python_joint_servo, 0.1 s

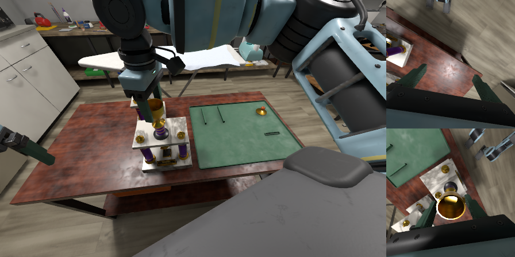R joints 142 20 -94 92 110 -92 16, 505 -57 278, 0 1 -100, -82 58 0, 67. L joints 128 54 -79 111 -81 103 -122, 477 265 246, 0 0 -100, 0 100 0, 110. Torso joints 339. Base. Head -26 49. Camera 206 -34 516, 59 -28 -76, -44 -90 0
right.servo_j([2.487, 0.352, -1.645, 1.597, 1.913, -1.608, 0.285])
right.gripper.move(0.067)
left.servo_j([2.230, 0.936, -1.384, 1.929, -1.414, 1.802, -2.125])
left.gripper.move(0.110)
torso.move(0.339)
base.move(0.000, 0.000, 0.000)
head.move(-0.451, 0.859)

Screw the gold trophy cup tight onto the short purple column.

right.servo_j([2.453, 0.354, -1.604, 1.602, 1.878, -1.636, -0.120])
left.servo_j([2.227, 0.936, -1.385, 1.929, -1.416, 1.800, -2.125])
torso.move(0.340)
